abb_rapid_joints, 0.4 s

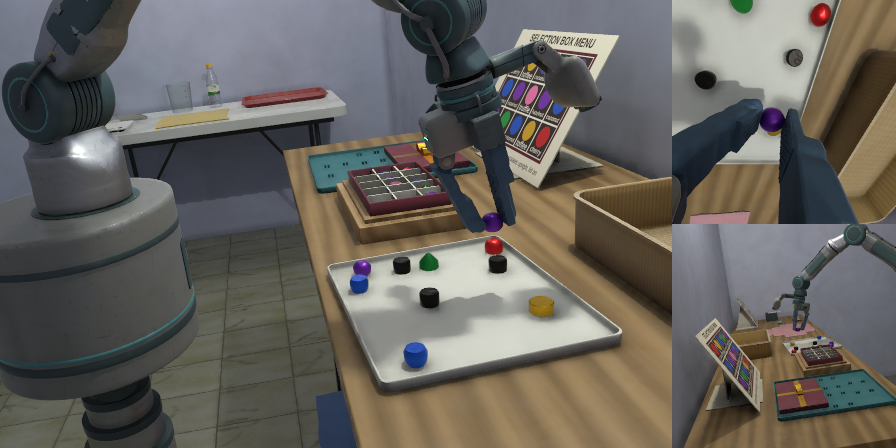R joints 52 43 85 11 41 48, 470 -520 110, 22 -8 -97, 92 -31 24, 24. Torso joints 157. Base. Camera -7 -1086 376, 39 86 -33, 89 -44 -11
MoveAbsJ [52.4,43.1,84.6,11.1,41.0,48.5], vmax, fine, tool0;
g_MoveTo 24.3;
Set_torso [156.7];
Set_base [0.0,0.0,0.0];

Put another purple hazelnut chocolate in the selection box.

MoveAbsJ [44.4,36.0,98.3,10.5,33.7,56.0], vmax, fine, tool0;
g_MoveTo 20.5;
Set_base [0.0,0.2,0.0];
